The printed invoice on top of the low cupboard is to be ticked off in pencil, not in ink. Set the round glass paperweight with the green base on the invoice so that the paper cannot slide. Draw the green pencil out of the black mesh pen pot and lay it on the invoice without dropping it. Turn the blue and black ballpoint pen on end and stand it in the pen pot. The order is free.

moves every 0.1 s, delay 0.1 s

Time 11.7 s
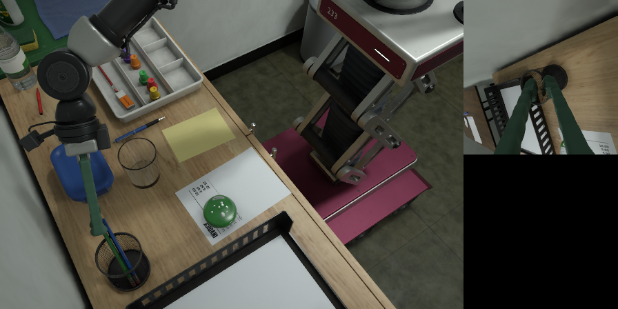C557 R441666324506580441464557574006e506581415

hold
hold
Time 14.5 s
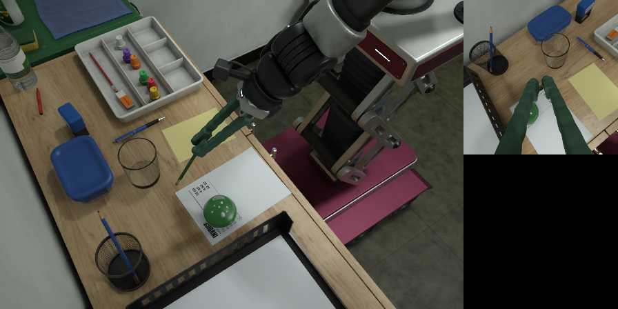C557 R485656360437577493490501599005e584536378

R529518503
R529517503
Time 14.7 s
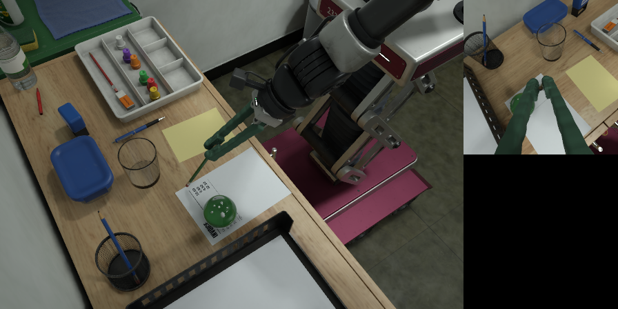C557 R490661361436576494491500600005e590540375

R527518503
R526522502
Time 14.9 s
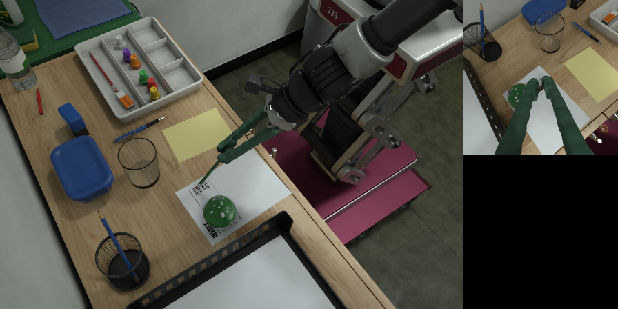C557 R497664362436576494491500600005e593542374

R524525502
R523525502
